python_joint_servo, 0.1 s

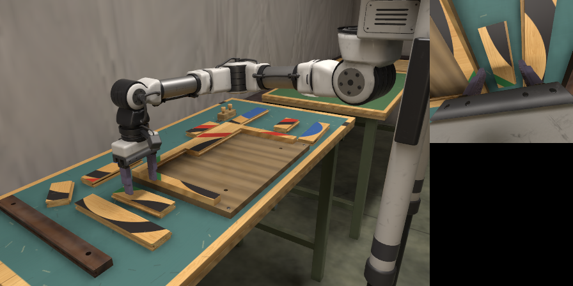R joints 13 83 -87 99 -96 94 84, 656 312 65, 0 0 -100, -3 100 0, 72. Torso joints 688. Base. Camera 46 816 488, 55 -74 -39, -81 -59 -3
arm.servo_j([0.220, 1.444, -1.513, 1.728, -1.684, 1.647, 1.469])
arm.gripper.move(0.072)
torso.move(0.688)
base.move(0.000, 0.000, 0.000)

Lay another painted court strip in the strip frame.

arm.servo_j([0.222, 1.417, -1.533, 1.717, -1.714, 1.630, 1.454])
